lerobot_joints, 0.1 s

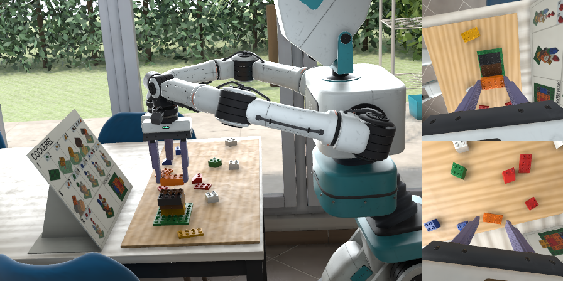R joints 102 41 -105 65 -79 88 -131, 577 -337 55, 0 0 -100, 46 89 0, 76. L joints 106 -4 -101 54 -70 90 -37, 527 -42 107, 0 0 -100, 100 -7 0, 63. Torso joints 228. Base. Camera 387 1606 733, 1 -95 -30, -100 1 -7
{"right_j1.pos": 101.8, "right_j2.pos": 41.1, "right_j3.pos": -104.8, "right_j4.pos": 64.6, "right_j5.pos": -79.2, "right_j6.pos": 87.8, "right_j7.pos": -130.6, "right_grip.pos": 59, "left_j1.pos": 106.1, "left_j2.pos": -4.2, "left_j3.pos": -101.1, "left_j4.pos": 54.0, "left_j5.pos": -69.8, "left_j6.pos": 89.9, "left_j7.pos": -37.5, "left_grip.pos": 49, "t1.pos": 228.2, "forward.pos": 0.0, "left.pos": 0.0, "turn_left.pos": 0.0}

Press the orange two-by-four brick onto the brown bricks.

{"right_j1.pos": 101.8, "right_j2.pos": 41.1, "right_j3.pos": -104.8, "right_j4.pos": 64.6, "right_j5.pos": -79.2, "right_j6.pos": 87.8, "right_j7.pos": -130.6, "right_grip.pos": 59, "left_j1.pos": 105.8, "left_j2.pos": -4.1, "left_j3.pos": -101.2, "left_j4.pos": 54.2, "left_j5.pos": -69.9, "left_j6.pos": 89.6, "left_j7.pos": -37.4, "left_grip.pos": 41, "t1.pos": 228.1, "forward.pos": 0.0, "left.pos": 0.0, "turn_left.pos": 0.0}
